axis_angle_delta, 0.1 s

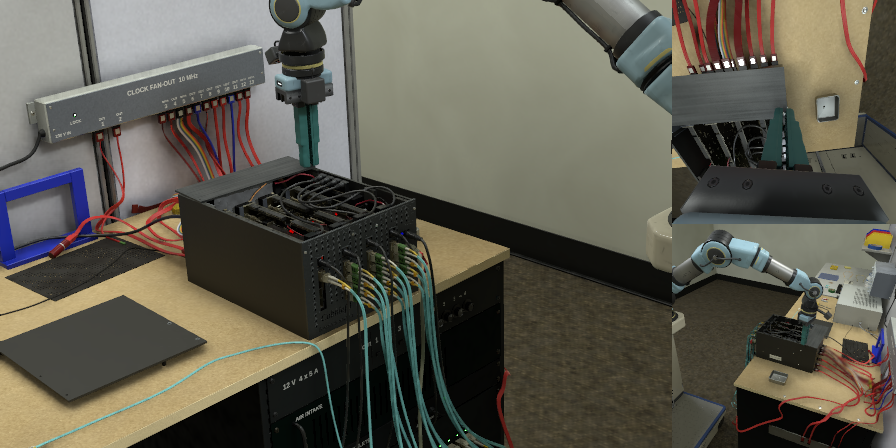R 286 -773 159, 0 0 -100, -97 25 0, 4. Camera 1373 496 720, -62 -69 -37, -73 68 -6

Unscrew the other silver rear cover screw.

position: 0.0 0.0 0.2; rotation: 0.00 0.02 -1.00 25.5; gripper: 1.4
